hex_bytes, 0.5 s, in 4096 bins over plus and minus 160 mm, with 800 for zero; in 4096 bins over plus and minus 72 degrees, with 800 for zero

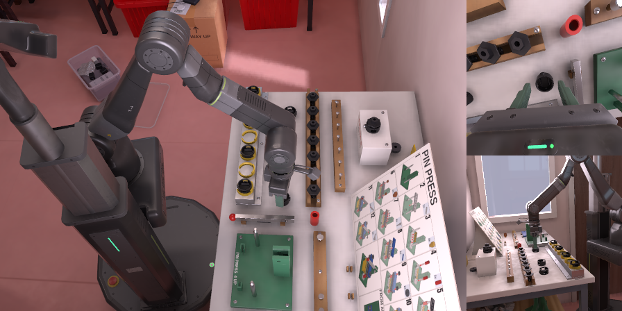R 18 1115 624, 0 100 0, -26 0 -97, 56. Base. Camera 1155, -9 82 56, 99 11 0

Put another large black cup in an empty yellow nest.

7F58068A2804808800DB9800800800
